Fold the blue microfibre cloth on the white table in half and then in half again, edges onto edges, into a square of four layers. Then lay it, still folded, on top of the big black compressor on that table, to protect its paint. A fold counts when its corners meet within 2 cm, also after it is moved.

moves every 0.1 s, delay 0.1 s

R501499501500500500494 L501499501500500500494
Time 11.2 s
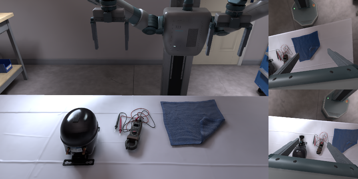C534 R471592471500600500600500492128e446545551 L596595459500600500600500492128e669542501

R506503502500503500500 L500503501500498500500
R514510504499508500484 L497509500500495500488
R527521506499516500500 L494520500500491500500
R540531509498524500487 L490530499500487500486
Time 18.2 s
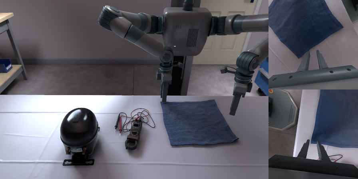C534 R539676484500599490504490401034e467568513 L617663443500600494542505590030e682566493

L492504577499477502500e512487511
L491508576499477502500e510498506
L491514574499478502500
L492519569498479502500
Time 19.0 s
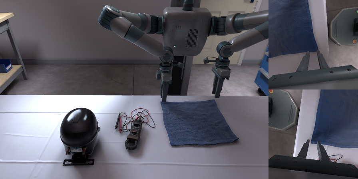C534 R539676484500599490504490401034e467568513 L612670485500599489499511599033e686561496

L500504506
hold
hold
hold
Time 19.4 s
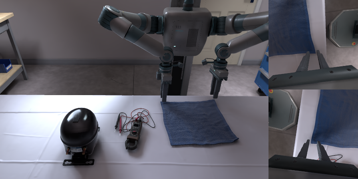C534 R539676484500599490504490401034e467568513 L612673488500599489496511599033e685563495

hold
hold
L500500500
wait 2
R500506502 L500510501
R499513503500501500500 L501519502e500521492
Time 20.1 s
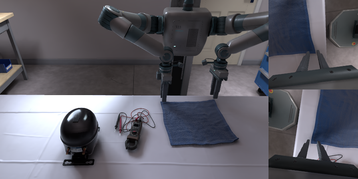C534 R539676484500599490504490401034e467568513 L612674488500599490496510599033e685563495

R499520504 L501527503e502533489
R499521502 L501527502e503533490
R500515502 L500519501e502524493
L500510501
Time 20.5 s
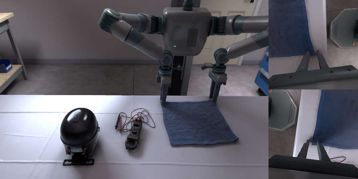C534 R538682485500599490503490401034e468571511 L612681488500599490496510599033e685570493

hold
hold
hold
R500502497498500500491 L500503497498500500492
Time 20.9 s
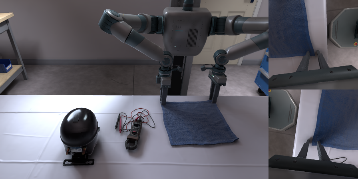C534 R538682485500599490503490401034e468572511 L612682488500599490496510599032e686573492

R501502494496500500483 L500503494496500500484
R501502491496500500500 L500502491
R501502490496500500491 L500502490496500500492
R500502490496500500500 L501502490496500500500
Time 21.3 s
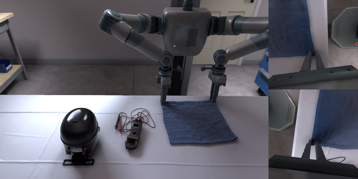C534 R539682483500599487504487401006e468572511 L612682487500599487496513599008e685573492

R500501492 L501502492
R500501495498500500495 L501502495497500500495
hold
R500501499499500500500 L500503500
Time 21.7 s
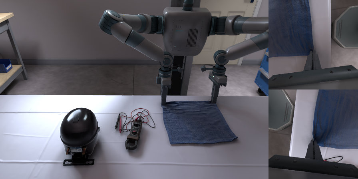C534 R539682481500599484504484401003e468573510 L612682484500599484496516599003e685573492

hold
hold
L500503500500500500490
hold
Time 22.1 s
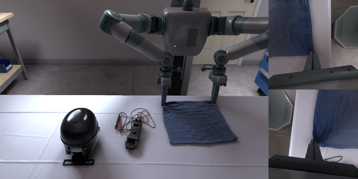C534 R539682481500599483504483401003e468573510 L612682484500599483496517598003e686573492

hold
R499491504502500500500 L500492504502500500500
R499478508504500500500e500484506 L500480508504500500500
R499461512506500500500 L500463513507500500500
R500446515508500501500 L500447516509500500500e509466516
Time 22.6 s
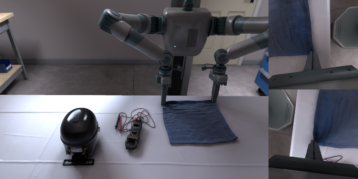C534 R539679482501599486504486401003e467571511 L612680485500599485496515599003e686572492

R500438515510500501500 L500438515511500500500e511464519
R500434512512500501500 L499434512513500500500e511468519
R500434507513500501500 L499434506515500501500e511473518
R501435502514500501500 L500435502516500501500
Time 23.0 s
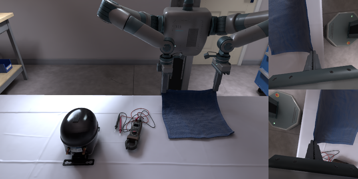C534 R538661486500600496503496400002e466560517 L612661489500600496496504600003e690561498

R501441498513500500500 L500441498515500501500
R501450496512500500500 L500450497513501501500
R501467497 L500467497509501500500
R500482499 L500482499
